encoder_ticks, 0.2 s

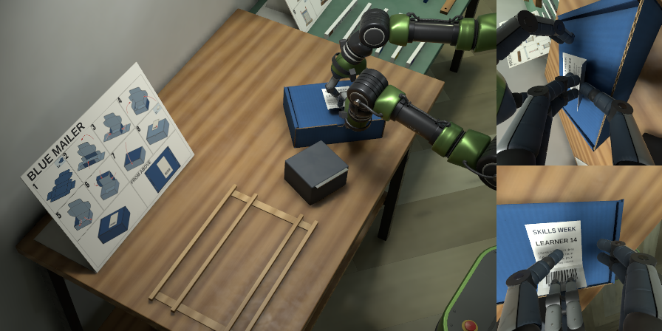R joints -27 45 42 6 -58 155, 681 69 99, -5 -21 -98, -67 -72 19, 50, tips 0 -33 145, 12 34 146, -12 35 147. L joints 0 17 83 9 -90 -45, 664 126 103, 56 -57 -60, -42 43 -80, 0, tips 0 9 145, 12 -7 146, -12 -6 147. Torso joints 659. Base. Camera 76 1351 1444, 38 -52 -76, -81 -59 0
1742,2564,2525,2117,1386,3816,50,0,-33,145,12,34,146,-12,35,147,2052,2238,2993,2155,1022,1535,0,0,9,145,12,-7,146,-12,-6,147,659,0,0,2048

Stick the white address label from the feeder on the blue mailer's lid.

1738,2584,2463,2116,1403,3813,74,0,-57,146,12,35,146,-12,35,146,2062,2233,3000,2158,1016,1526,5,0,13,145,12,-11,146,-12,-10,147,658,0,0,2048
